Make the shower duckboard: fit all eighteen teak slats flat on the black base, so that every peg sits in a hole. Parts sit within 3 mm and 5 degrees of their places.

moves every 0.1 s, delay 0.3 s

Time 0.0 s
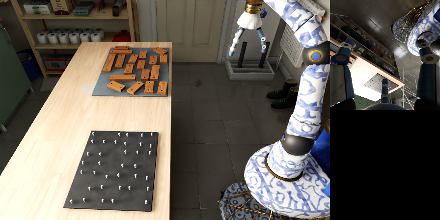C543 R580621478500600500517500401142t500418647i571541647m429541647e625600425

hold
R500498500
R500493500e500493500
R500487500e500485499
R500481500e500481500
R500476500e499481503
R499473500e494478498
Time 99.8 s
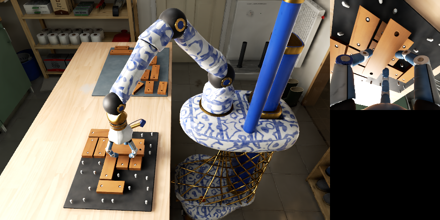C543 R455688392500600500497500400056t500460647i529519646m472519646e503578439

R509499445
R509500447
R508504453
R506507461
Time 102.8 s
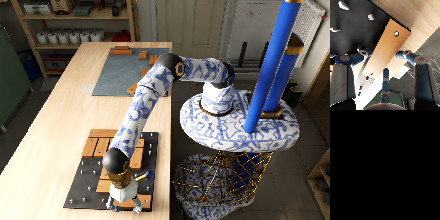C543 R464697343501600500496500400058t500459647i529519646m471519646e500601408

R500483528500508500500t500501500i504501501
R500491542500511500500
R500497550500512499500m499500500
R500499554500512499500
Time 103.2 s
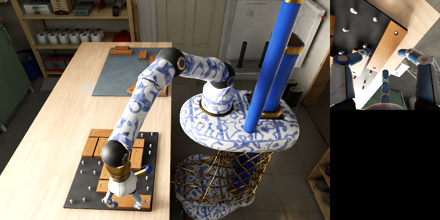C543 R464691344501600500495500400069t500455647i535522646m465522646e501596411

R500500554501512499500i500499500
R500500554501512500500
R500500556501512500500
R500499554501512499500
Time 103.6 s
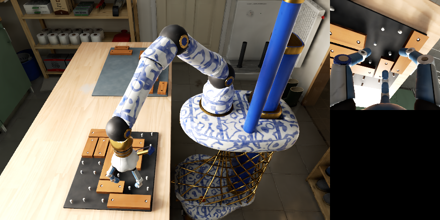C543 R463688363501600499478499402072t500456647i538523647m462522647e504583424

R500499553500512499500
R500500554501512499500
R500500555501512499500
R500500554501512500500
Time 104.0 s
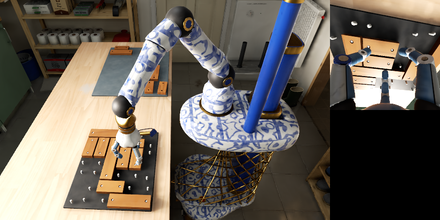C543 R463688390500600499458499409072t500456647i538522647m462522647e509575436

R500500554501512500500
R501499555501512500500
R500500555501513500500
R500500554500513499500
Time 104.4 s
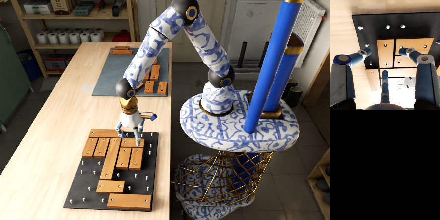C543 R463688414500600499442499419072t500456647i538522647m462522647e514569446

R500500555500512499500
R500500555501512500500
R500499554501512500500
R501499553501512500500
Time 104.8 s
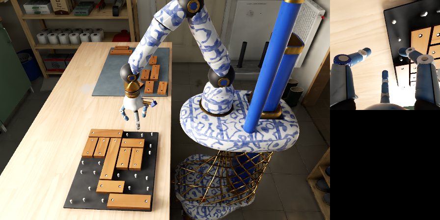C543 R463688438500600499427499431072t500456647i538522647m462522647e518567455

R500500554501512500500
R500500555501512500500
R500500554501512500500
R500500554501512500500
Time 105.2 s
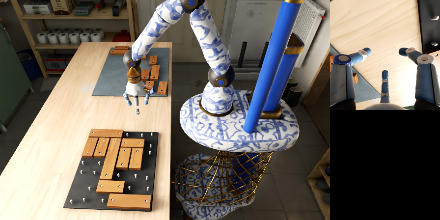C543 R463688462500600499416499446072t500456647i538522647m462522647e519566462

R501500554501512500500
R501500554501512500500
R500500554501512500500
R500500553501512500500
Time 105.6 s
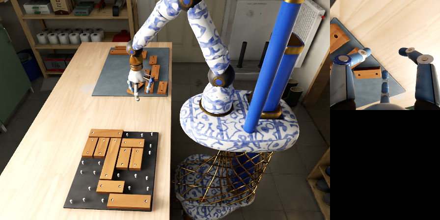C543 R463688486500600499407500462072t500456647i538522647m462522647e518568470

R500499554501512500500
R501499555501512500500
R501501553501512501500
R500504546501512501500
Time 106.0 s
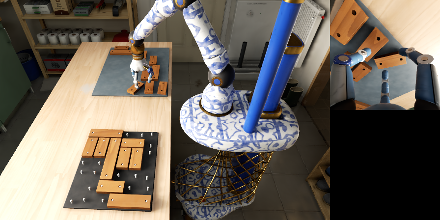C543 R462688510500600500402500480072t500456647i538522647m462522647e516572480

R500506538501510500500
R500506527501507500500
R500506515501504501500
R501504506500502501500
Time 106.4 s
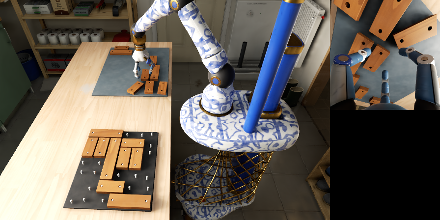C543 R463688531500600500400500496072t500456647i538522647m462522647e512578490

R500501502500501500500
hold
hold
hold
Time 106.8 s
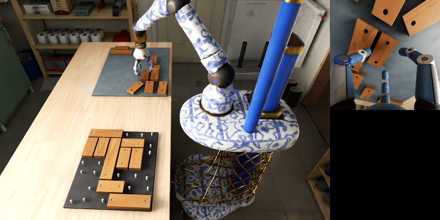C543 R463691541500600500400500506072t500456647i538522647m462522647e511582494

hold
R498505500500499500500
R496510501500498500500
R497510501
